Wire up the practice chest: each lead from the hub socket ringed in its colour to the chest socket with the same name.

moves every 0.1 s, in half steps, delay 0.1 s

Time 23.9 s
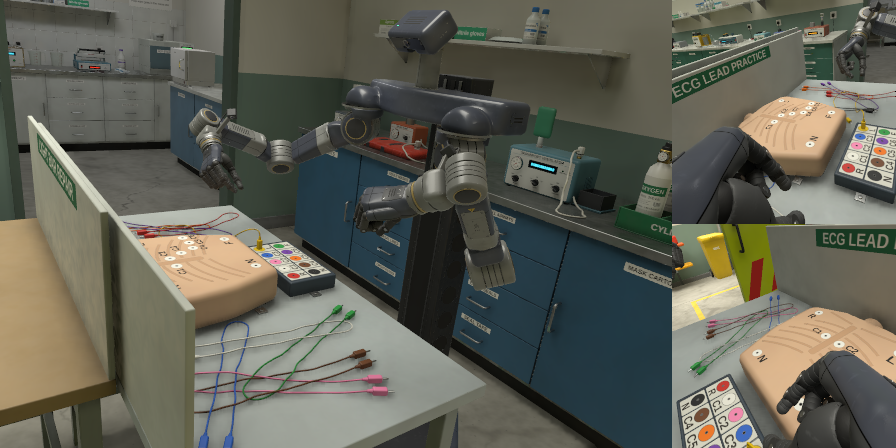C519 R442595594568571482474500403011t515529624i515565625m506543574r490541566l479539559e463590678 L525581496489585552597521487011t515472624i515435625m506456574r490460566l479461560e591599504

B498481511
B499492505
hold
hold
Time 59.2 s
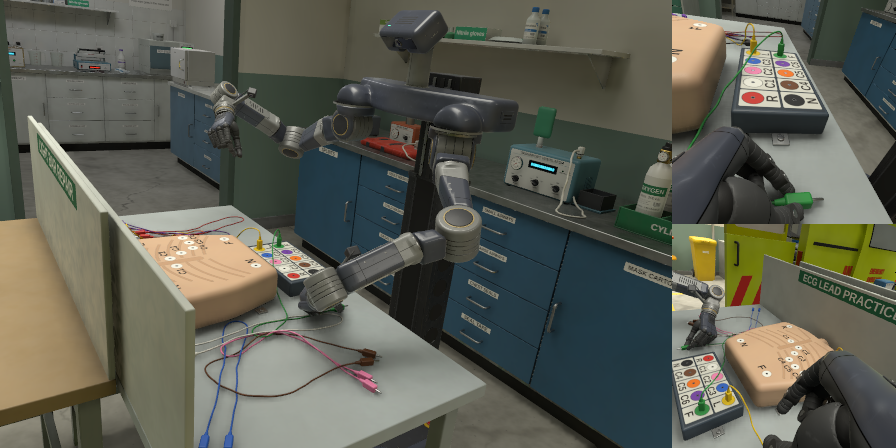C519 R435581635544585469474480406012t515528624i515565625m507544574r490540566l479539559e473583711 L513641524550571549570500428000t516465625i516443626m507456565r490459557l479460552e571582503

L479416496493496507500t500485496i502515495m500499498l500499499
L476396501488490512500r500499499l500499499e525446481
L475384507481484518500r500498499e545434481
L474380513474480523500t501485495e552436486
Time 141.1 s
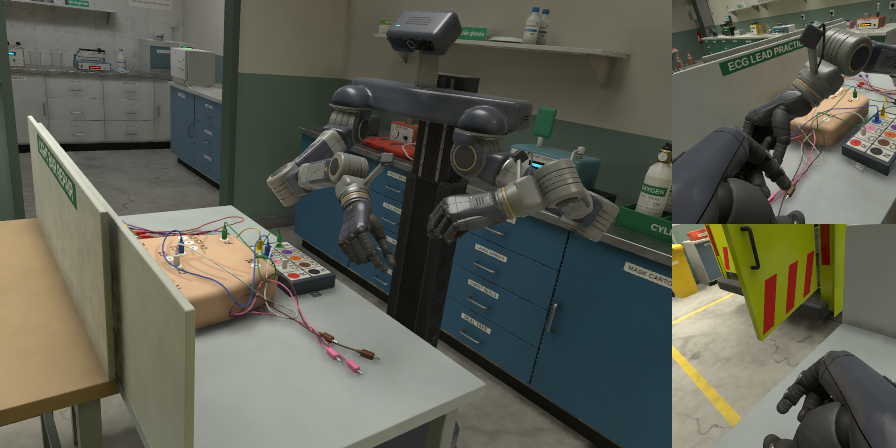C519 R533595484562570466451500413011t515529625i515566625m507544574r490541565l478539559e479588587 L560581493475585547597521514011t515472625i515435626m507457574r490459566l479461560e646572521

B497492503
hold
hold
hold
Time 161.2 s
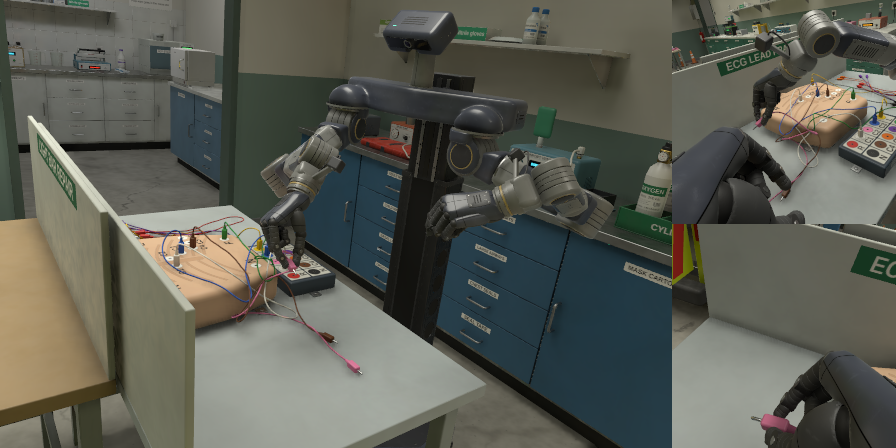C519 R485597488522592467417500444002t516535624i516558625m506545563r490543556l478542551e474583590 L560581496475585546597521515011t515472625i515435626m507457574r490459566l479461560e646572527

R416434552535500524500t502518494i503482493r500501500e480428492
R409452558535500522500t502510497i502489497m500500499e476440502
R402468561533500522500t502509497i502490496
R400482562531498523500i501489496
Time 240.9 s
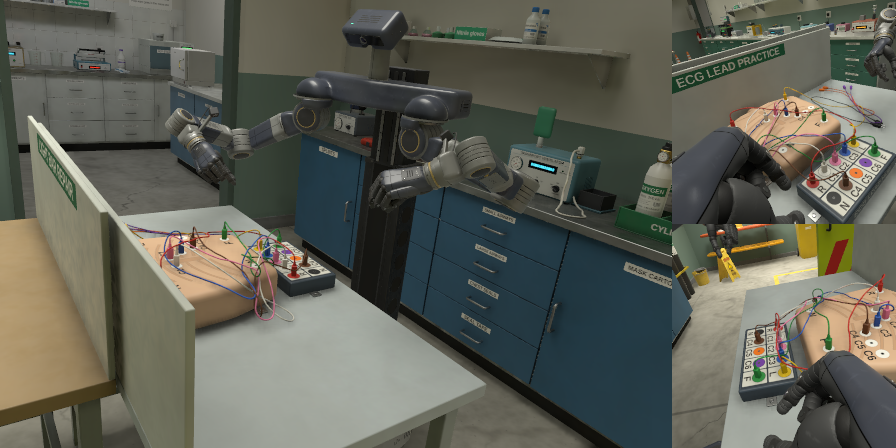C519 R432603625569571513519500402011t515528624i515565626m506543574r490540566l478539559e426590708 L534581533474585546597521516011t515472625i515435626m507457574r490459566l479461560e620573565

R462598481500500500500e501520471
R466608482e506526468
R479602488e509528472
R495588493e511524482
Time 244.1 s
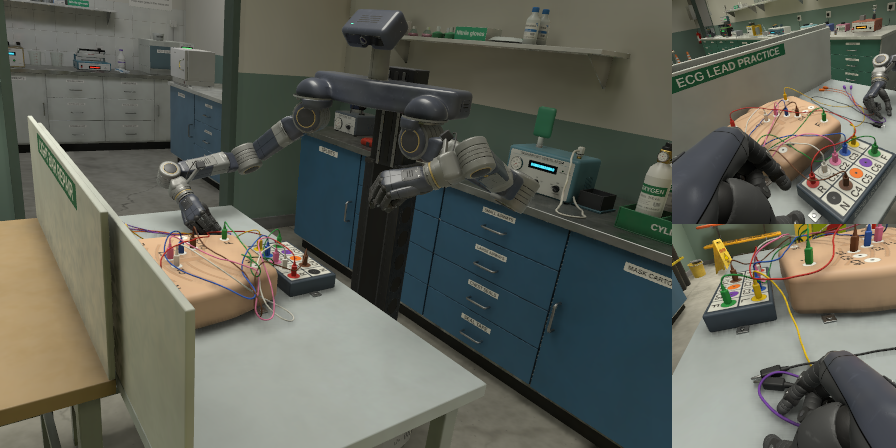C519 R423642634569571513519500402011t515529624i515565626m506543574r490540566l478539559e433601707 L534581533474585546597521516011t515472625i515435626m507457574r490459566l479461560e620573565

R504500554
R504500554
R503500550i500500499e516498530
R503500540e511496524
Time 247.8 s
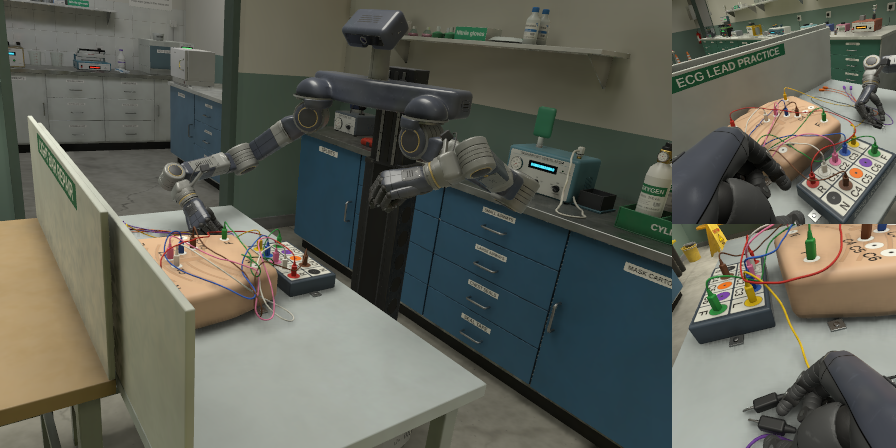C519 R430642623568570521518511402010t515528624i515563625m506544574r490540566l478539559e430601701 L534581533474585546597521516011t515472625i515435626m507457574r490459566l479461560e620572565

R503502504i499505501
hold
Ri498506501
Rt500504500i499500501
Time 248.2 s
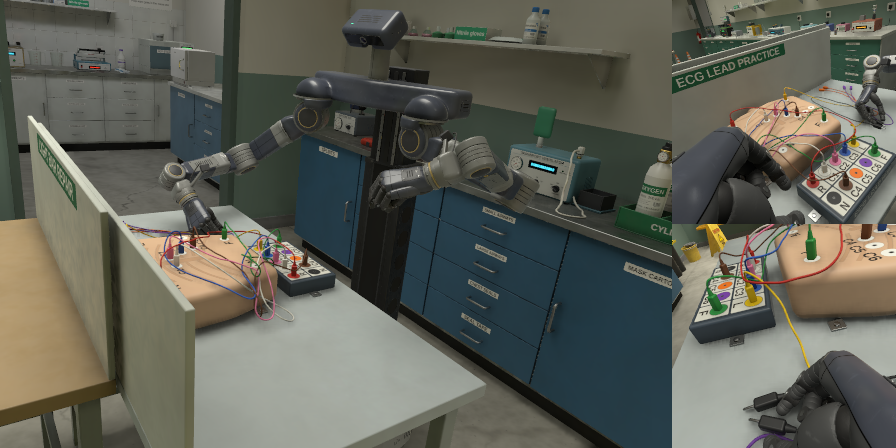C519 R430642623568570521518511402011t515528624i515564625m506544574r490540566l478539559e430601701 L534581533474585546597521516011t515472625i515435626m507457574r490459566l479461560e620573565

Rt500505500i500498501
Rt500505500i500497501
Rt500504500i500496500
Rt500504500i500495500
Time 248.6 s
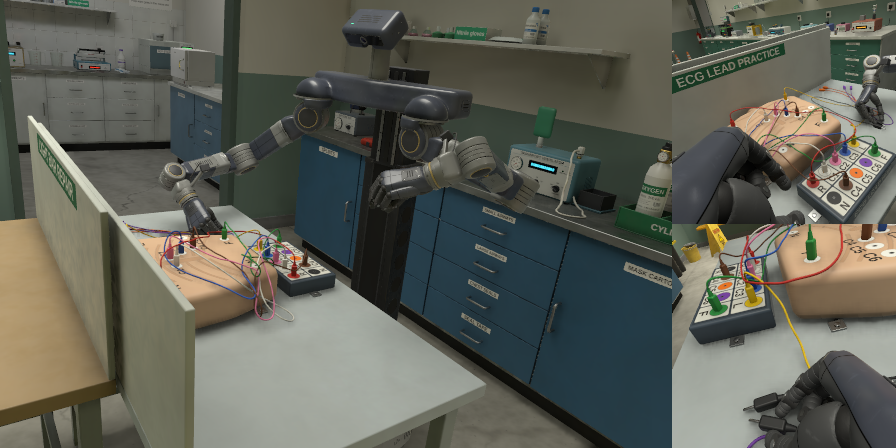C519 R430642623568570521519511402004t515533624i516561626m506544574r490540566l478539559e430601701 L534581533474585546597521516011t515472625i515435626m507457574r490459566l479461560e620573565

Rt500502500i500494500
Rt501508497i502491497m500500499l501500499
Rt502518493i503483493m500500497r500500497l501501498
Rt503526489i504477488l501500497
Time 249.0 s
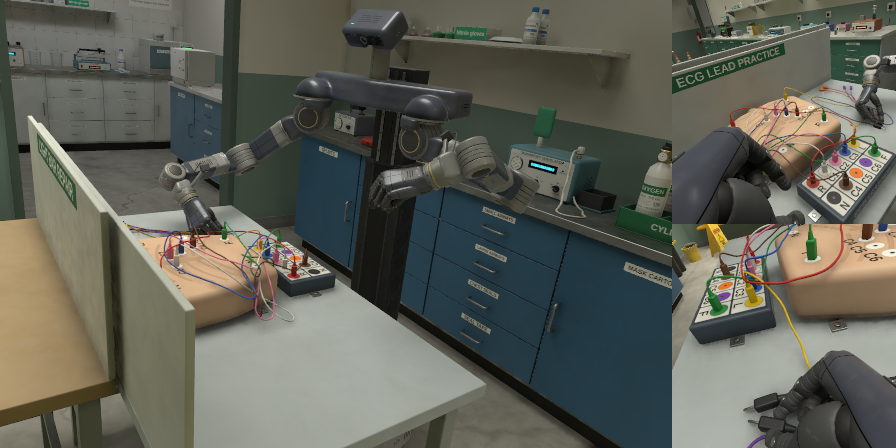C519 R430642623568570521519511402002t515534624i516558626m506544574r490540566l479539559e430601701 L534581533474585546597521516011t515472625i515435626m507457574r490459566l479461560e620572565

Rm500500497r500500497l501500497
Ri504477489m500500497r500500497
Rt502517494i501483493m500500497r500500497l500500498
Rt501510497i500489496m500500497r500500497l500500498
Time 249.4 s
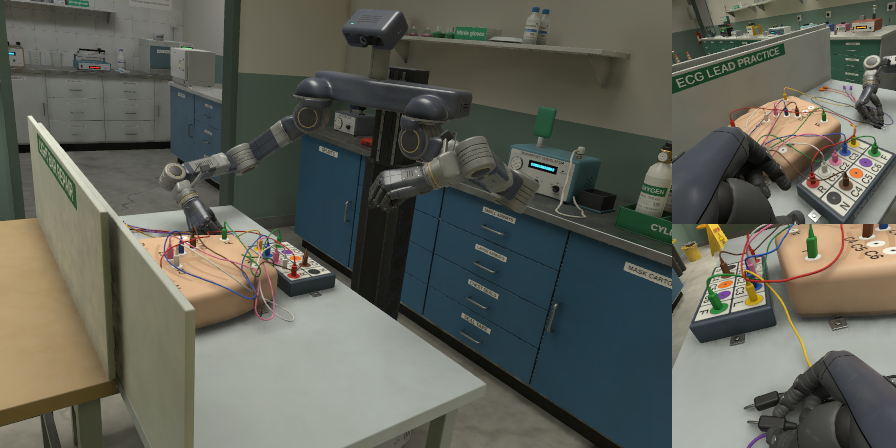C519 R430642623568570521519512402000t515536624i516557625m506544569r490540561l479539556e430601701 L534581533474585546597521516011t515472625i515435626m507457574r490459566l479461560e620573565

Rt502513496i502487495m500500497r500500497l500500498
R500496502t501511497i501489496m500500497l500501498
R500480502t502514495i502487495m500500497r500501498l500501498e491488504
R500460502t502512496i502489496m500500497
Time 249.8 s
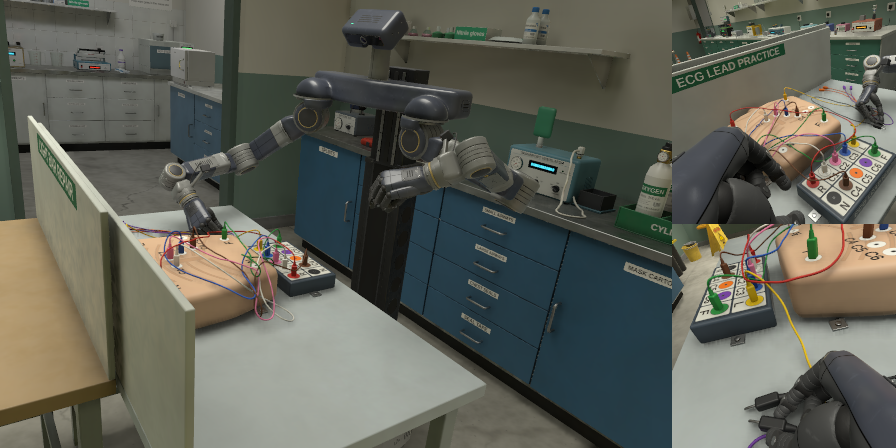C519 R430642623568570522519512402001t515535624i516558625m506544566r490540558l479540553e430601701 L534581533474585546597521516011t515472625i515435626m507457574r490459566l479461560e620572565

R500454502m500501498l500501499
R500458502t501511497m500501498r499501499l500501499
R500474502
hold
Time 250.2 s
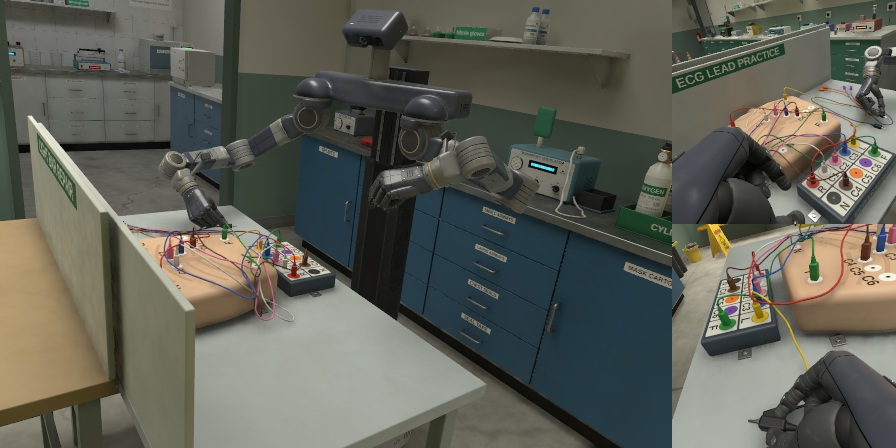C519 R430633623568570521519512402002t515535624i516558625m506545563r490541557l478541551e428597703 L534581533474585546597521516011t515472625i515435626m507457574r490459566l479461560e620573565

Rr500502499l500501499
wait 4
R502502502
hold
hold
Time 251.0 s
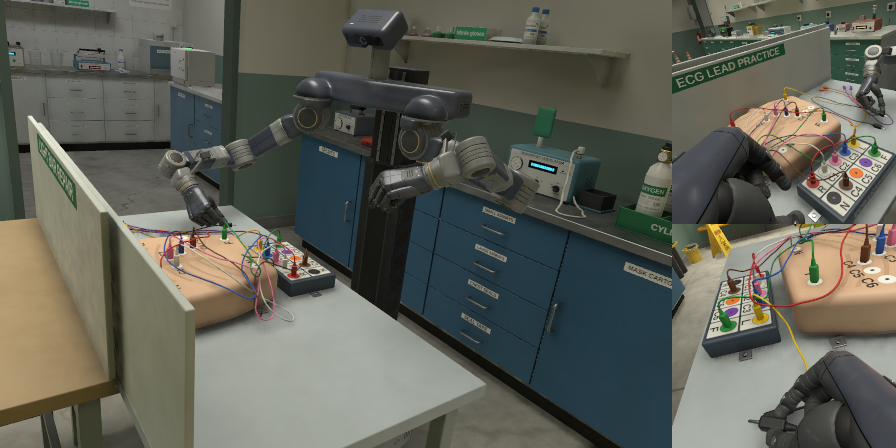C519 R430633623568570522519512402002t515535624i516558625m506545562r490543556l478542550e428597702 L534581533474585546597521516011t515472625i515435626m507457574r490459566l479461560e620573565

R500498502
hold
R504486501
R512466500
R525444493500498502500e491484506
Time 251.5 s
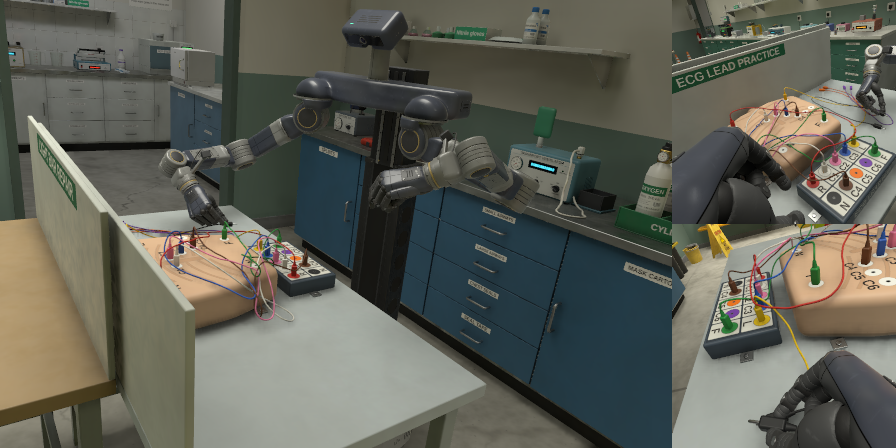C519 R430631623568570521519512402002t515535624i516558625m506545562r490543556l478542550e428597703 L534581533474585546597521516011t515472625i515435626m507457574r490459566l479461560e620573565

R541426488499498504500e487478507
R549410481496498513500e482470503
R550398472491494528500e472456493
R546390463489492539500e461438477
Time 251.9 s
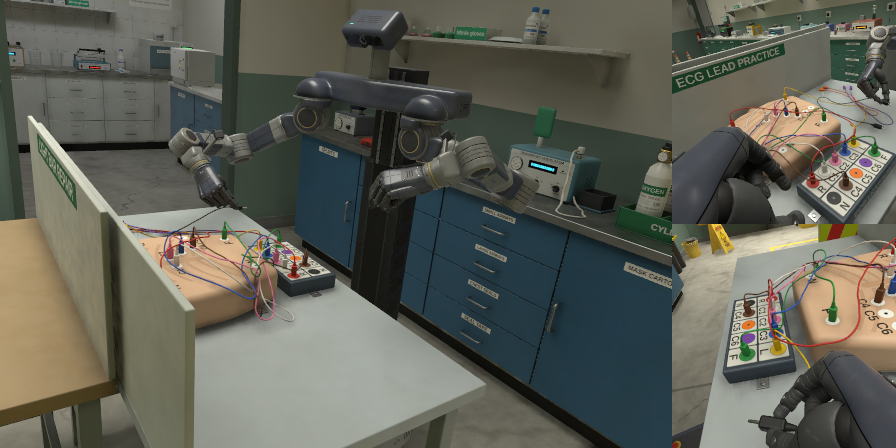C519 R440611618558578521520511403002t515535624i516558625m506545562r490543556l478542550e424590704 L534581533474585546597521516011t515472625i515435626m507457574r490459566l479461560e620573565

R535386457487492539500e456422459
R529388448487492537500t502511496e457414445
R527398438487492539500t502514495i502486495e463408432
R530414423487492539500t502517494i502484494e472408418
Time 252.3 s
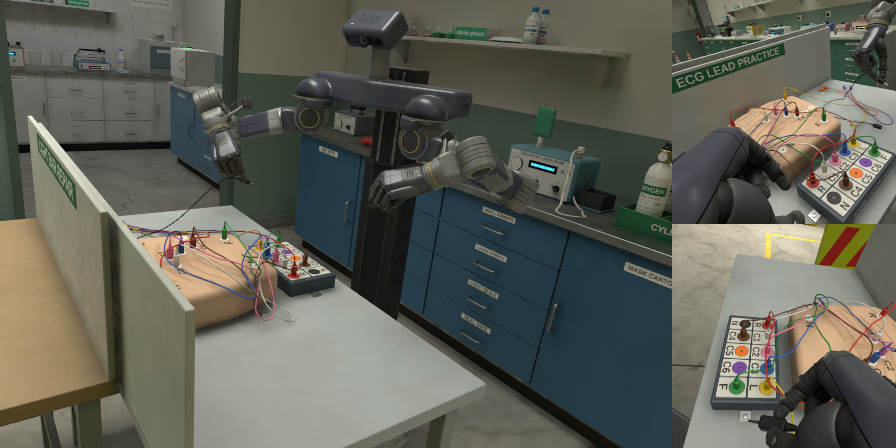C519 R445588606530594516523509403002t515535624i516558625m506545562r490543556l478542550e414571692 L534581533474585546597521516011t515472625i515435626m507457574r490459566l479461560e620573565

R536430410485492539500t503519493i503481492
R538450399485494539500t503521492i504479491
R539468391485494537500t503523491i504477490
R540482387487494537500t503524490i505476489e524440392
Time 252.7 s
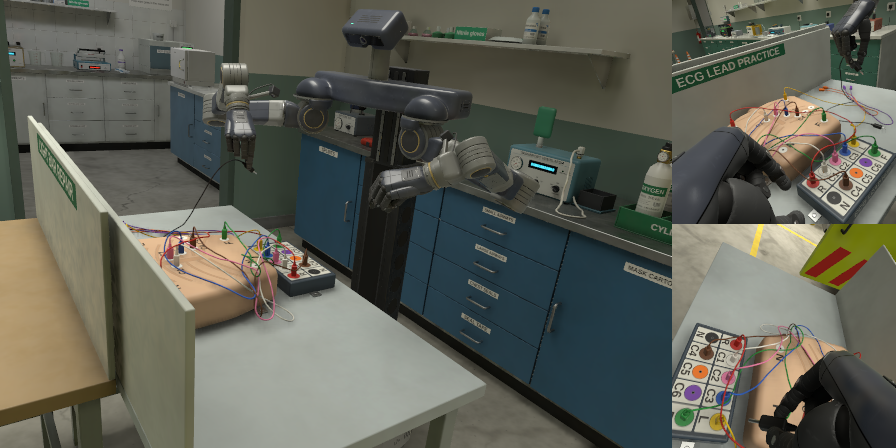C519 R452576583501600507526506404001t515536624i516558625m506545562r490543556l478542550e414554669 L534581533474585546597521516011t515472625i515435626m507457574r490459566l479461560e620573565

R539494385486494535500e535444396
R539504385484496536500i504476489
R538510387483496538500
R537516393482494544500
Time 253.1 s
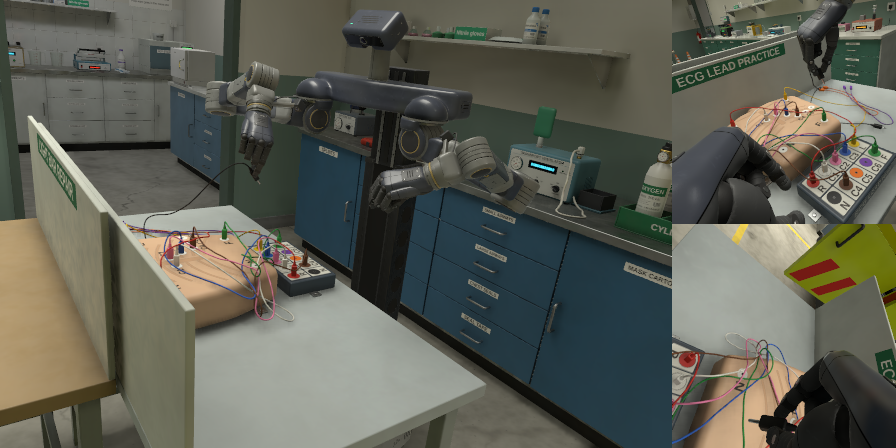C519 R459576560477597498529505404000t515536624i516558625m506545562r490543556l478542550e420545652 L534581533474585546597521516011t515472625i515435626m507457574r490459566l479461560e620573565

R534526400479494551500e564480417
R529548415477494551500
R523578437477494549500
R515598459483494540500
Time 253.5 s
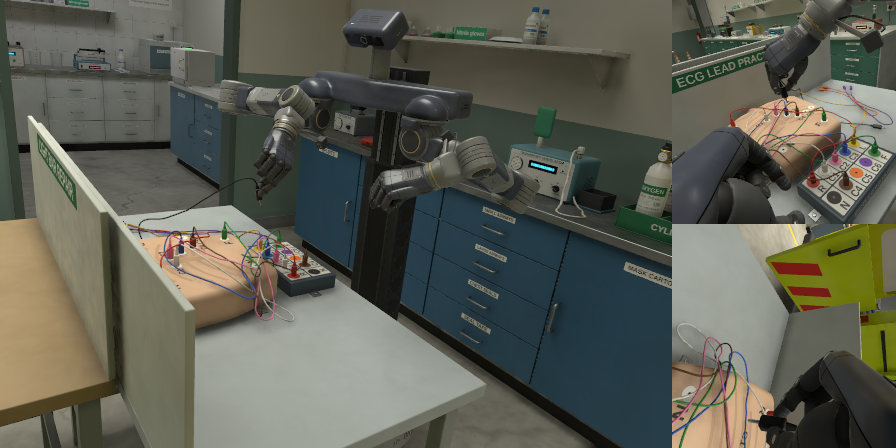C519 R466585537441578481532501405000t515536624i516558625m506545562r490543556l478542550e436543630 L534581533474585546597521516011t515472625i515435626m507457574r490459566l479461560e620573565

R506602478490496522500e523546471
R501590494e513542483
R500568500498500502500e505538493
R499542504t503520492i504479490e503526495
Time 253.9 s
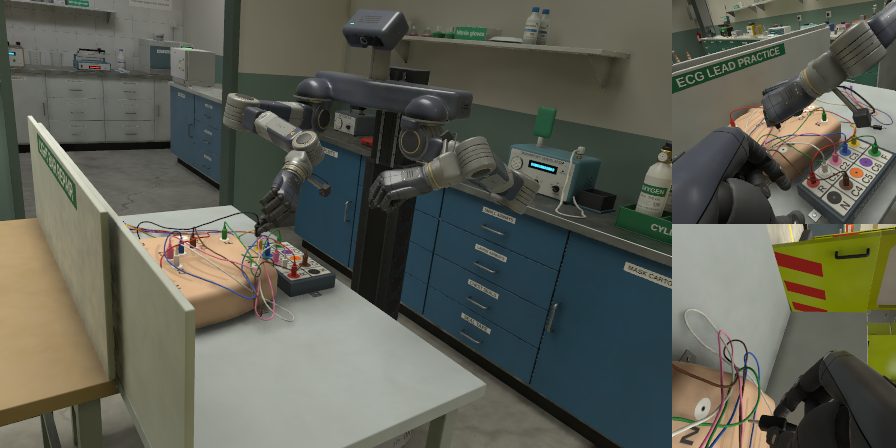C519 R467602533434571477534500406000t515536624i516558625m506545562r490543556l478542550e439550626 L534581533474585546597521516011t515472625i515435626m507457574r490459566l479461560e620573565

R499518504t502513496i502486495e502510498
Rt502510497i502489496
hold
Rt501511497
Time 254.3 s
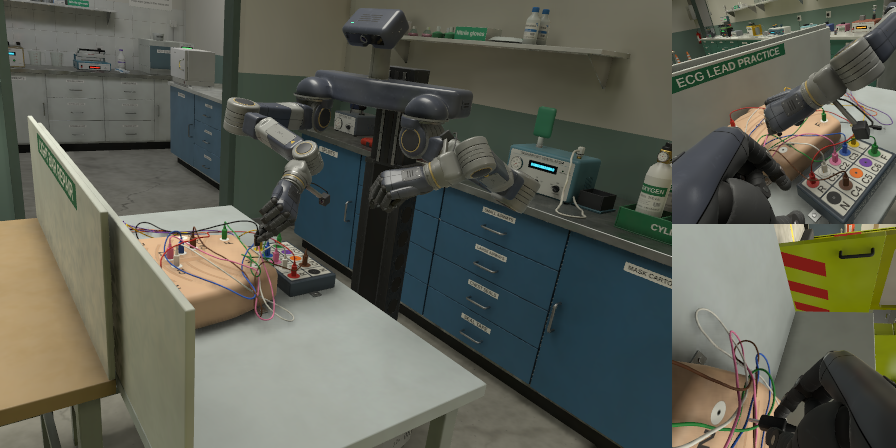C519 R467606533433571477534500406002t515535624i516558625m506545562r490543556l478542550e440553626 L534581533474585546597521516011t515472625i515435626m507457574r490459566l479461560e620572565

hold
hold
R497496505
hold
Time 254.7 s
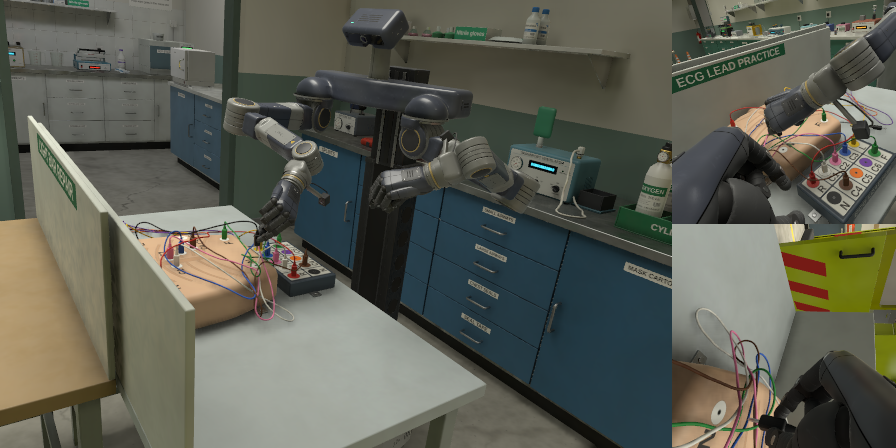C519 R467606533433571477534501406002t515535624i516558625m506545562r490543556l478542550e439553626 L534581533474585546597521516011t515472625i515435626m507457574r490459566l479461560e620572565

hold
hold
R499506504496500501500
R499514504493500503500
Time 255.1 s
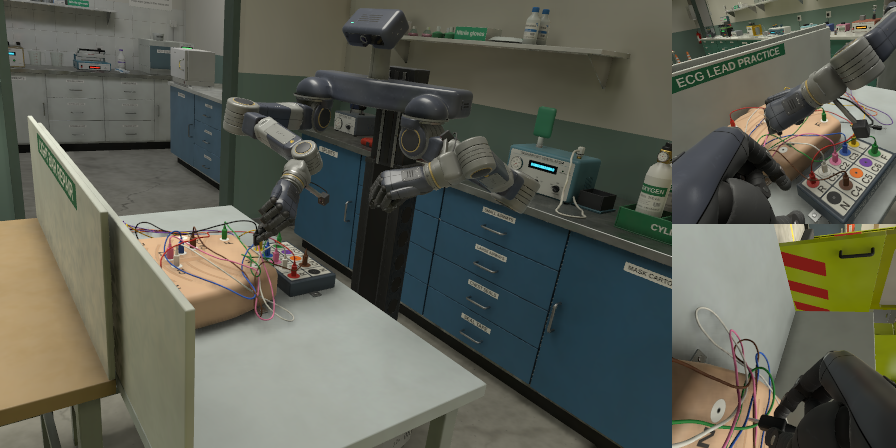C519 R467606533433570476534500406002t515535624i516558625m506545562r490543556l478542550e439553626 L534581533474585546597521516011t515472625i515435626m507457574r490459566l479461560e620572565

R499520506494500503500
R499522504
R498520502
R500518502
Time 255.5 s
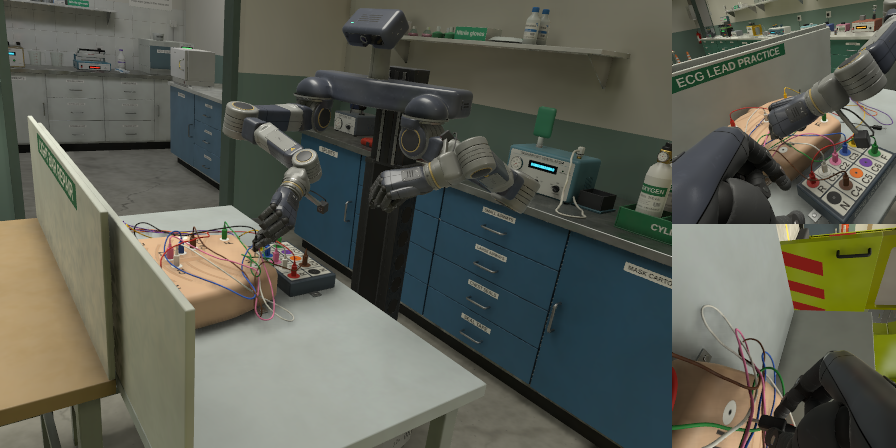C519 R466611533432569474534498406002t515535624i516558625m506545562r490543556l478542550e439556626 L534581533474585546597521516011t515472625i515435626m507457574r490459566l479461560e620572565

R503514504
R503510504
R503508504
R503504504
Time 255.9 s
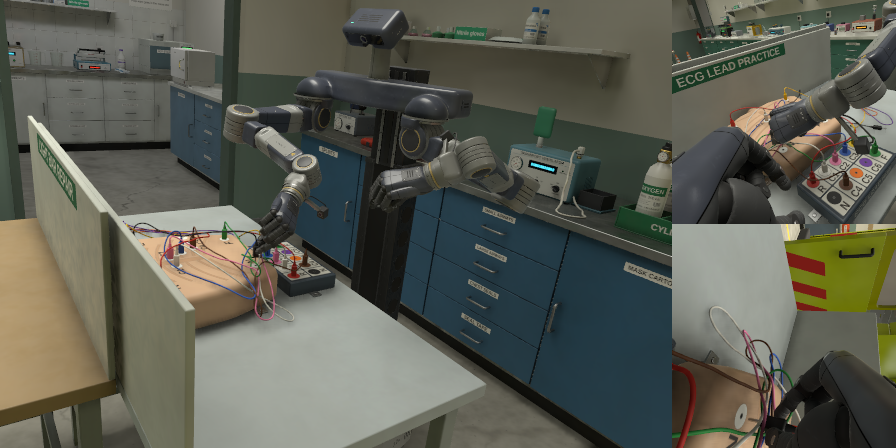C519 R467613533432569474534498406002t515535624i516558625m506545562r490543556l478542550e439558626 L534581533474585546597521516011t515472625i515435626m507457574r490459566l479461560e620572565

R503502504
hold
R500498502
hold
hold
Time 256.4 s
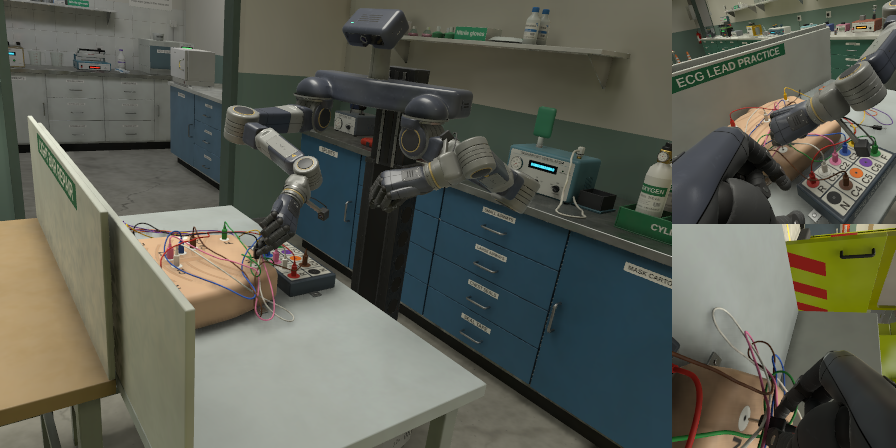C519 R467614533432569474534498406002t515535624i516558625m506545562r490543556l478542550e440559626 L534581533474585546597521516011t515472625i515435626m507457574r490459566l479461560e620572565

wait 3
R499502504
R499504504e500498500
R501508504e500500500
R500510502e504504497
